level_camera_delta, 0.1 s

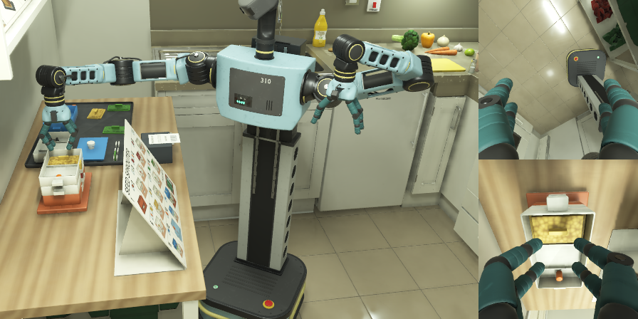R -543 760 1413, 4 99 -13, 99 -2 16, 39, tips 19 -28 131, 19 28 131, -19 27 131, -19 -27 131. L 314 603 1319, 0 100 0, -89 0 45, 112, tips 19 66 131, 19 -66 131, -19 -66 131, -19 66 131. Base. Camera 927, 2 49 87, 100 -4 0

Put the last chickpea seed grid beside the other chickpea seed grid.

R492493562500520500499t500500500i500500500m500500500r500500500 L500500500 B500500500
